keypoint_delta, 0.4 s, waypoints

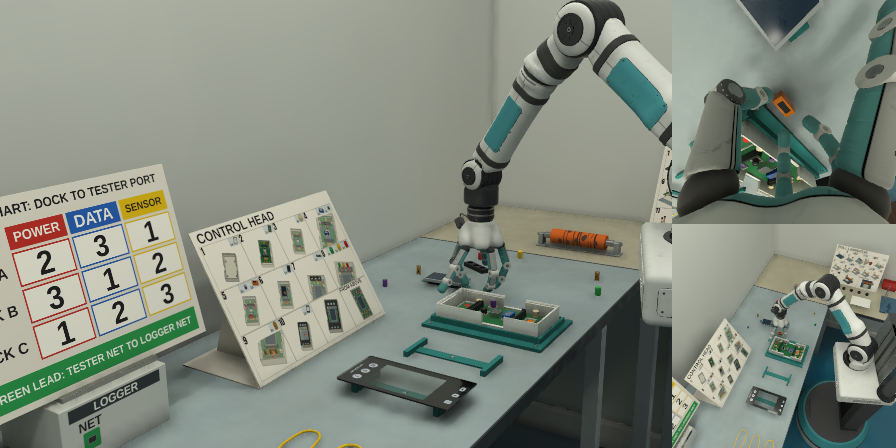R 310 574 1667, 0 100 0, 81 0 -58, 52, tips 0 -34 147, 112 -37 129, 20 27 147, -20 27 147, -111 -36 131. Base. Camera 616, -1 25 97, 100 3 0

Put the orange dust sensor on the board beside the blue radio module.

R500514501512500491488500509t500508500i501500500m495492500r504494500l499499498 B500500500
